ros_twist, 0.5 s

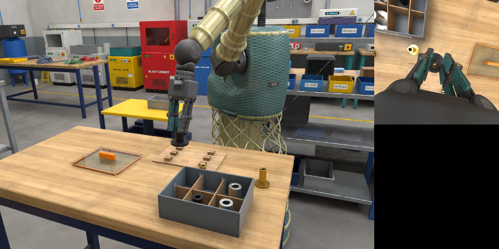R 639 -646 1050, 19 -23 -95, -75 -66 1, 25. Base. Camera 1485 -887 1362, -90 29 -33, 31 95 -2

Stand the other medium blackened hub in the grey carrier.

twist: {linear: {x: 0.222, y: 0.033, z: -0.008}, angular: {x: 0.01, y: -0.01, z: 0.15}}
gripper: {position: 0.000}
cmd_vel: {linear: {x: 0.000, y: 0.000}, angular: {z: 0.000}}
